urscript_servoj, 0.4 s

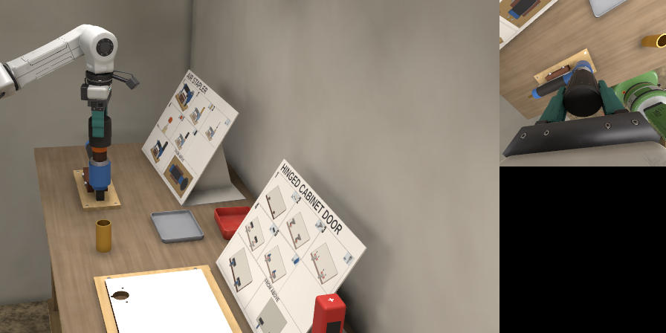R joints -76 52 59 89 -47 -112 -149, 753 287 222, 0 0 -100, -41 -91 0, 58. Torso joints 559. Base. Camera 243 -1468 909, 44 81 -39, 89 -45 7
servoj([-1.3195, 0.9010, 1.0373, 1.5449, -0.8153, -1.9599, -2.6010])
rq_move(99)
set_torso([0.559])
set_base([0.000, 0.000, 0.0000])

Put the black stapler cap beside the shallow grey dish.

servoj([-1.2344, 1.1583, 1.2790, 1.5052, -1.1226, -1.8131, -2.3897])
rq_move(125)
set_torso([0.560])
set_base([0.000, 0.000, -0.0001])
